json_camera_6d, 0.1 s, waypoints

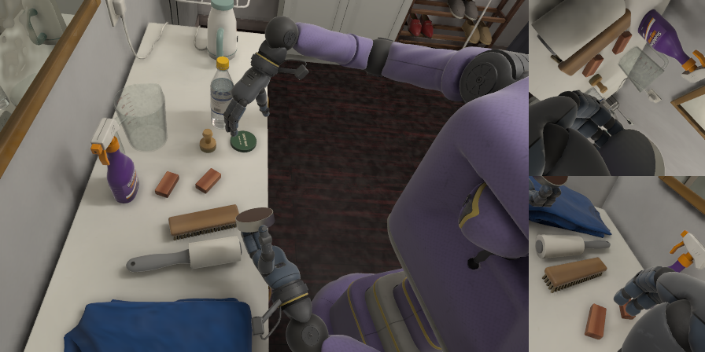R -36 -131 810, -5 67 74, -76 45 -46, 83, tips 17 -12 104, 26 92 106, 7 92 106. L -14 91 620, -20 -95 -25, 37 16 -91, 61, tips 18 -3 106, 26 -79 107, 7 -79 107. Camera 735, 11 -59 -80
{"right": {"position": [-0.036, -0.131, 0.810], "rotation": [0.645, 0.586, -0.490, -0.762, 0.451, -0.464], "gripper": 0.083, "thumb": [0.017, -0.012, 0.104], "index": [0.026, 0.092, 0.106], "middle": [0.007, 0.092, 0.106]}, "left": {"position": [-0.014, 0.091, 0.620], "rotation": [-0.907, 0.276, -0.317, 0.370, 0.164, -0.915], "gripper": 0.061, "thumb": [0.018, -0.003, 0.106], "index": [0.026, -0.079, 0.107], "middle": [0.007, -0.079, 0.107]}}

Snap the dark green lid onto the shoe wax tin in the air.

{"right": {"position": [-0.042, -0.156, 0.870], "rotation": [0.701, 0.594, -0.394, -0.707, 0.510, -0.490], "gripper": 0.083, "thumb": [0.017, -0.012, 0.104], "index": [0.026, 0.092, 0.106], "middle": [0.007, 0.092, 0.106]}, "left": {"position": [-0.015, 0.091, 0.620], "rotation": [-0.907, 0.276, -0.317, 0.370, 0.164, -0.915], "gripper": 0.046, "thumb": [0.019, -0.041, 0.099], "index": [0.026, -0.050, 0.101], "middle": [0.007, -0.063, 0.105]}}
